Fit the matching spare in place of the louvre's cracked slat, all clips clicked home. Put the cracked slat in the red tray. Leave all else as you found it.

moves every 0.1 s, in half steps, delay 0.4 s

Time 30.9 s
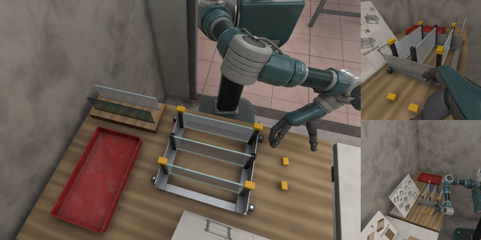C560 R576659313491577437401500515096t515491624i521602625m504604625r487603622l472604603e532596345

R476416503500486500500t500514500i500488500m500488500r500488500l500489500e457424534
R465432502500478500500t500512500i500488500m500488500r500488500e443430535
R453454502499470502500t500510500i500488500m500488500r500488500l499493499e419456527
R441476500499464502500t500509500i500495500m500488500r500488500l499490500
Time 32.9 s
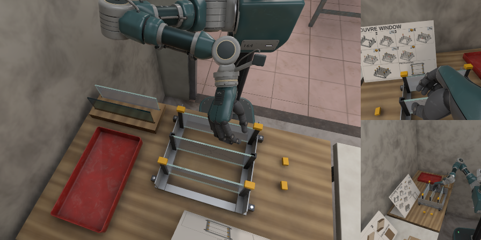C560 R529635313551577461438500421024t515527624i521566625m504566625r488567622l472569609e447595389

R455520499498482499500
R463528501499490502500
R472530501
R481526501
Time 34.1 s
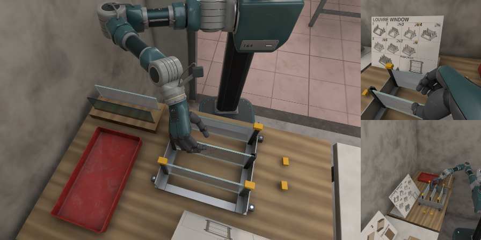C560 R507643313561577481470500405024t515527624i521566625m504567625r488567622l472569609e436613413

R506500501
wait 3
R506508501r500499500
R511516501t500506499i500497499m500499499r500498500l500498500
R517528502501498498500t500500501i501500500m500501500
R520536502t500506499i500497500m500498500r500497500l500497500
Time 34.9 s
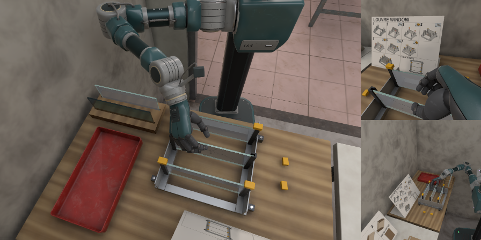C560 R508643313561577481470500405024t515527624i521566625m504567625r488567622l472569609e436613412

R519540499t500499501i500500501m500499501r500498500
R514538499t500502500i500497500m500496500r500498500l500498500
R509532500t500503500m500499500
R506524501t501512497i500494498m500497499r500496500l500496500e502494496
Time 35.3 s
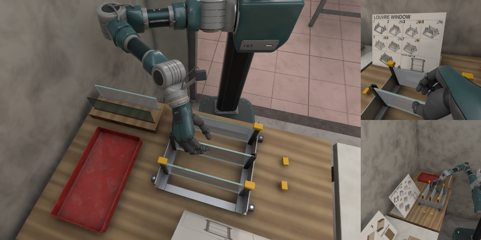C560 R510647313562577482471500404022t515529624i521565625m504567625r488565622l472567609e436613411

R504516502t500503500i500496500m500496500r500495500l500495500e500496500
R502508501t499501501r500495500l500495500
Rt499499502i500499501m500496501r500495500l501495500
Rt500502500i500496500m500496500r500495500l501495500
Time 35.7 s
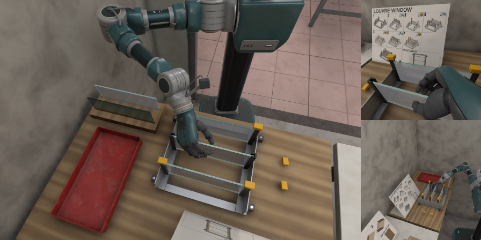C560 R512654312562576482471501404016t515532624i521563625m504564625r488563622l472565609e437614409

Rt500504500i500496500m500495500r500495500l500495500
Rt500505500i500495500m500495500r500495500l500495500
Ri500496500m500495500r500499499
Rt500499500i500495500m500495500
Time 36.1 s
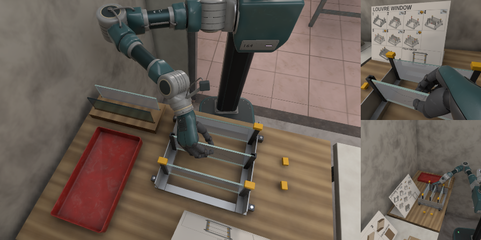C560 R512655312562576482471501404008t515536625i521559625m504559625r488557622l472559609e437614409

Rt501510496i499496498m500498498r501497499
Rt502520492i499492496m500496497r501497499
Rt503528488i499488494m500495496l501498499
Rt503526489m500494497r500496498
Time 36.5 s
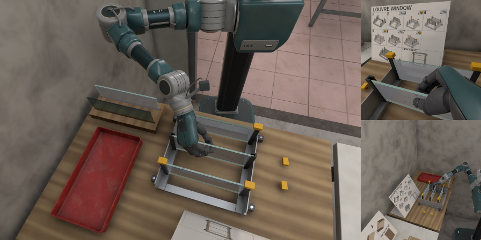C560 R512655312562576481471500404002t515538625i521555626m504555626r487555622l472554610e437614409

R504500502m501493497
R504490502
R504478502
R504456502
R501438503
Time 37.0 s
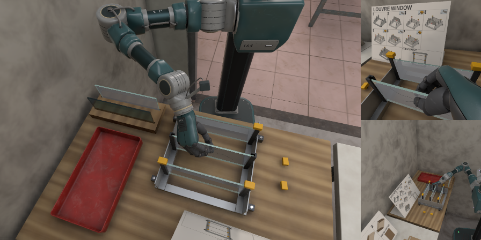C560 R512655312562577482471500404000t515540624i522554625m504554625r487554622l472554609e437614409

R501420503
R503412504
R503410504
R499410502e504474497
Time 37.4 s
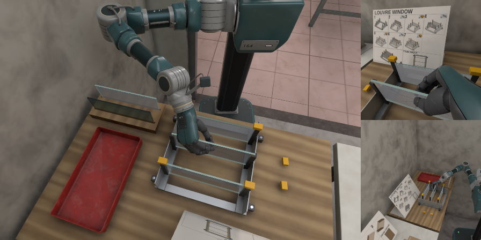C560 R512650312562576482471500404000t515540624i522554625m505554625r487554622l472554609e437613409

R482412499501502498500e503476504
R461418497501506498500e501482510
R443440496503518495500
R437462495506530489500t502524489i498486494r501498500
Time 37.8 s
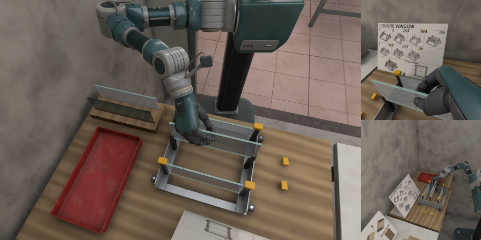C560 R512632312562577482471500404000t515540624i522554625m505554625r487554622l472554609e437609409

R437480495507536488500
R436490493507536488500
R437502495508536489500
R437508495508538489500
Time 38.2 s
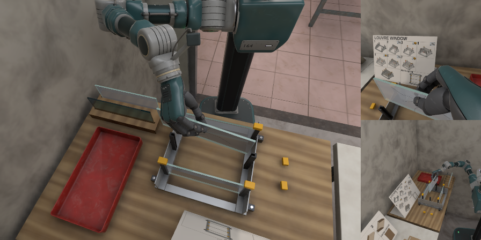C560 R501617311562574476460504408000t516540624i521555625m505554625r487553621l473552609e437607411

R437512495507538488500
R438510494507538488500
R438510494508536489500
R438510494508536489500
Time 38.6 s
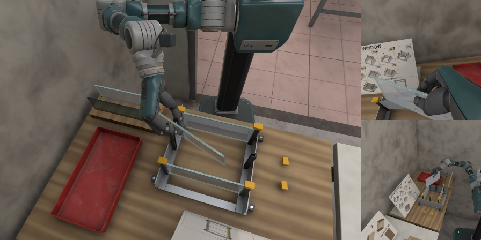C560 R489616309561571466441512420000t516540624i520555625m505554625r488553622l473552609e437608414

R437512495507536488500
R437512495507538488500
R439514494507538488500e501492503
R440518493508538489500e500494500
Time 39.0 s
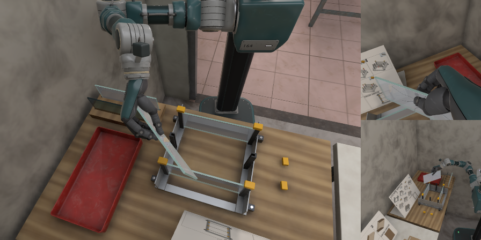C560 R475618307556568453424522439000t515540624i520555625m505554625r488553622l473552609e436611416

R439526494508536489500e500498500
R438538494508536489500
R438542494507538488500
R439546492507538488500
